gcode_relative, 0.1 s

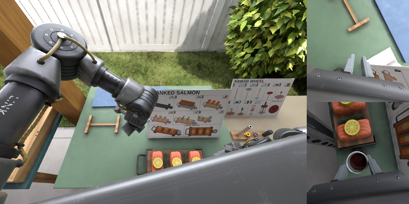R 158 -347 78, 6 38 -92, 98 -18 0, 51. L 390 26 148, 24 17 -96, 58 -81 0, 21. Base. Camera 121 -17 728, 56 -13 -82, -22 -98 0

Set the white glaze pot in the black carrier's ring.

T1 G91 G1 X0.3 Y3.2 Z-5.1 A-0.8 B0.0 C0.0 S46.3
